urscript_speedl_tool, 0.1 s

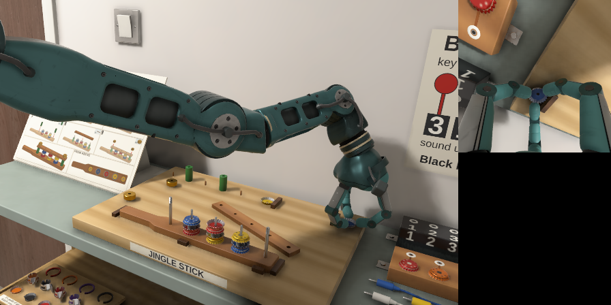R 264 381 698, 0 100 0, -88 0 47, 25, tips 0 -15 135, 21 12 136, -20 12 136. Base. Camera 414, 2 33 95, 100 -5 0

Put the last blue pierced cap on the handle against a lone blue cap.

speedl(in_tool([-0.002, -0.001, -0.105, 0.00, 0.00, 0.00]), a=5)
rq_move(238)
set_thumb([0.000, 0.000, 0.000])
set_index([0.000, 0.000, 0.000])
set_middle([0.000, 0.000, 0.000])
set_base([0.000, 0.000, 0.00])
